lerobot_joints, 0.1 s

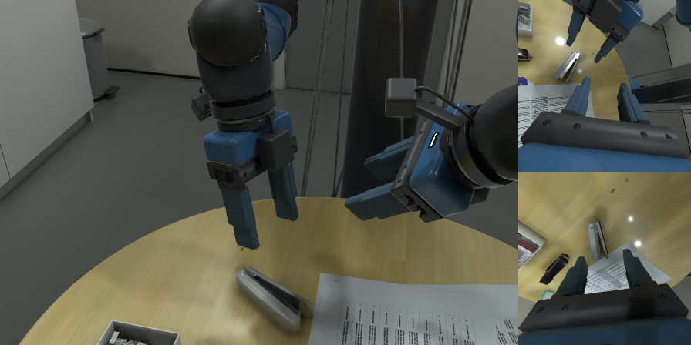R joints -6 27 84 12 -102 -53, 611 -111 104, 12 22 -97, -89 46 -1, 60. L joints -7 52 39 45 -110 99, 610 2 172, -42 -62 -67, -91 24 34, 46. Torso joints 623. Camera 1100 6 499, -81 -21 -54, -25 97 0
{"right_j1.pos": -6.4, "right_j2.pos": 26.9, "right_j3.pos": 84.2, "right_j4.pos": 11.9, "right_j5.pos": -102.4, "right_j6.pos": -52.9, "right_grip.pos": 63, "left_j1.pos": -6.9, "left_j2.pos": 52.1, "left_j3.pos": 38.7, "left_j4.pos": 45.2, "left_j5.pos": -110.3, "left_j6.pos": 99.5, "left_grip.pos": 49, "t1.pos": 623.4}

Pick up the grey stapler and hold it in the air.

{"right_j1.pos": -9.4, "right_j2.pos": 31.3, "right_j3.pos": 74.7, "right_j4.pos": 4.4, "right_j5.pos": -102.3, "right_j6.pos": -53.3, "right_grip.pos": 63, "left_j1.pos": -7.0, "left_j2.pos": 52.2, "left_j3.pos": 38.6, "left_j4.pos": 45.1, "left_j5.pos": -110.2, "left_j6.pos": 99.3, "left_grip.pos": 49, "t1.pos": 623.4}
